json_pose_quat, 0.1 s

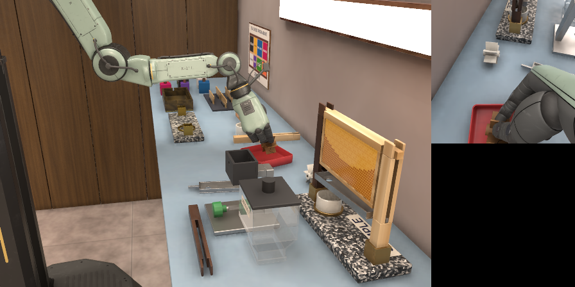R 702 -171 886, 50 31 -81, -12 -90 -42, 0, tips 19 48 148, 23 64 150, 9 54 76, -14 51 68. Camera 219 -1284 1348, 25 89 -37, 96 -27 -1
{"arm": {"position": [0.702, -0.171, 0.886], "rotation": [0.193, -0.944, 0.112, -0.244], "gripper": 0.000, "thumb": [0.019, 0.048, 0.148], "index": [0.023, 0.064, 0.150], "middle": [0.009, 0.054, 0.076], "ring": [-0.014, 0.051, 0.068]}}

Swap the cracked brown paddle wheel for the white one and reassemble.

{"arm": {"position": [0.704, -0.166, 0.873], "rotation": [0.199, -0.942, 0.114, -0.243], "thumb": [0.021, 0.058, 0.144], "index": [0.024, 0.054, 0.146], "middle": [0.008, 0.053, 0.076], "ring": [-0.014, 0.051, 0.067]}}
